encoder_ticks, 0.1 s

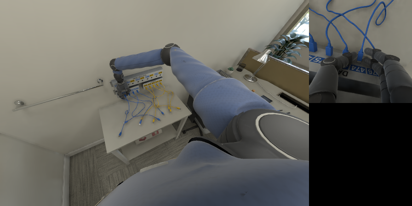R joints 82 20 -103 70 -69 -6 40, 914 -98 137, 9 -1 -100, -19 98 -3, 17, tips 0 -21 177, 15 20 178, -15 18 178. Torso joints 890. Base. Head -27 51. Camera 128 -40 920, 56 -28 -78, -45 -89 0
2979,2275,871,2849,1259,1974,2501,17,0,-21,177,15,20,178,-15,18,178,890,0,0,2048,1742,2628

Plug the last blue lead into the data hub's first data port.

2983,2290,850,2895,1287,1945,2444,18,0,-21,177,15,19,178,-15,20,178,895,0,0,2048,1742,2628
